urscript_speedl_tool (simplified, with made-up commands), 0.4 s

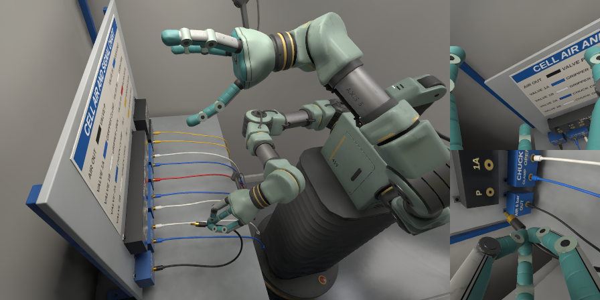R 13 620 286, -72 68 -13, 68 68 -27, 0, tips 0 -2 147, 6 6 147, -6 4 148. L -54 197 346, -96 17 -21, -21 0 98, 142, tips 0 82 147, 71 -41 147, -71 -41 147. Base. Camera 1732, 6 74 67, 100 -8 0

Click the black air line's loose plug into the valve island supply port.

right: speedl(in_tool([-0.007, -0.073, 0.115, 0.21, -0.06, -0.60]), a=5)
right: rq_move(142)
right: set_thumb([0.000, 0.000, 0.000])
right: set_index([0.000, 0.000, 0.000])
right: set_middle([0.000, 0.000, 0.000])
left: speedl(in_tool([0.000, 0.000, 0.000, 0.00, 0.00, 0.00]), a=5)
left: rq_move(0)
left: set_thumb([0.000, 0.000, 0.000])
left: set_index([0.000, 0.000, 0.000])
left: set_middle([0.000, 0.000, 0.000])
set_base([0.000, 0.000, 0.000])
